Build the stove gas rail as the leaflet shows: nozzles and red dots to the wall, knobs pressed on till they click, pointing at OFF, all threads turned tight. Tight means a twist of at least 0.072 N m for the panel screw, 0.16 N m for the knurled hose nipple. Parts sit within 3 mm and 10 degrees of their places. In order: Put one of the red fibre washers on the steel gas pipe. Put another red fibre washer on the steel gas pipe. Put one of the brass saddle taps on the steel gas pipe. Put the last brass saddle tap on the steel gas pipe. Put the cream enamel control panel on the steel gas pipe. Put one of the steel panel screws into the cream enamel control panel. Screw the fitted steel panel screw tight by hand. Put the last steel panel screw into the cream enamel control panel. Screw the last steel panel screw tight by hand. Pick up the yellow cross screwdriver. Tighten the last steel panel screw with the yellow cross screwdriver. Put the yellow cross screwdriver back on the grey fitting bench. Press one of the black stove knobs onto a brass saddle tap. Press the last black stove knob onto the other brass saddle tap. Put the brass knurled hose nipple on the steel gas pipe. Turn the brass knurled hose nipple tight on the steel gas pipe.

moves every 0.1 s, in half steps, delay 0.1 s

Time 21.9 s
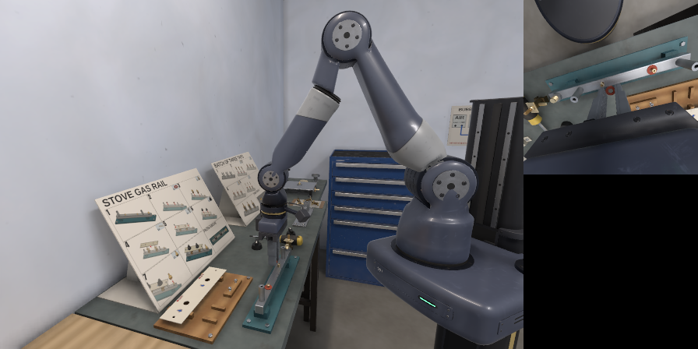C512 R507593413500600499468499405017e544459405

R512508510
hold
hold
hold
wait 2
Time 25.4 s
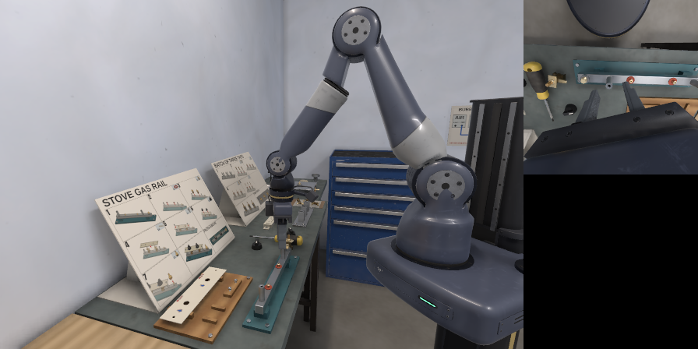C512 R512587428500600499508499400044e552455411

R524502593502412499500
R521506592502414499500
R521518584502422499500
R520528576502430499500
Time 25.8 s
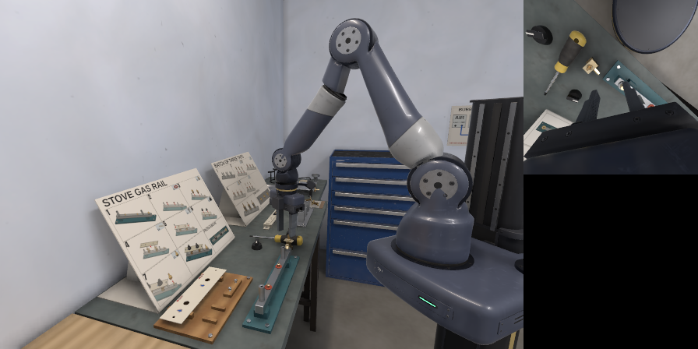C512 R517588448500600499567500425044e555457421

R516528554502450499500
R509520531502470499500
R503510514503484501500
hold
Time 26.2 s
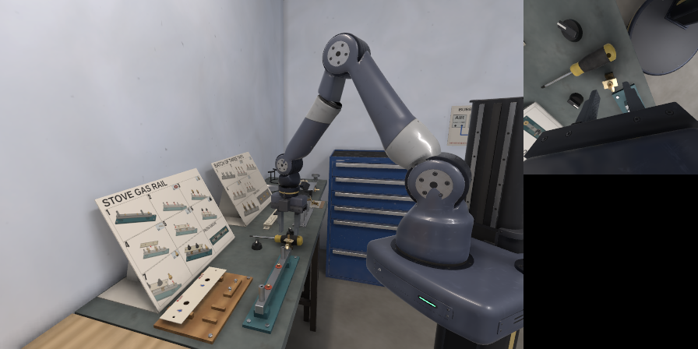C512 R520593458500600500587500451044e553462430

R502500499500500500500
hold
hold
R499506498500502500500
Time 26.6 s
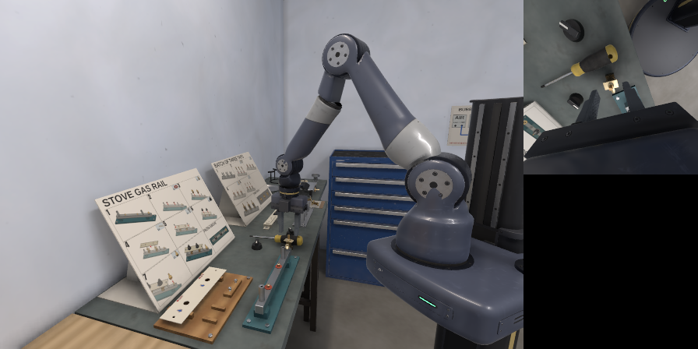C512 R520594458500600500588500452044e553462431

R501514497500504500500
R501526497500506500500
R500532500
R500528500
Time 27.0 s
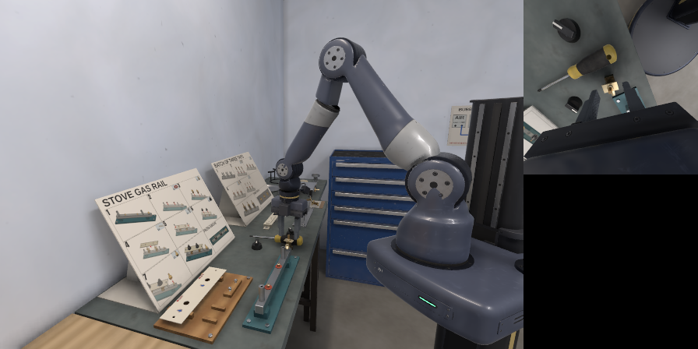C512 R520598458500600500586500449044e551464432

R500518500
hold
hold
R502498499500500500492
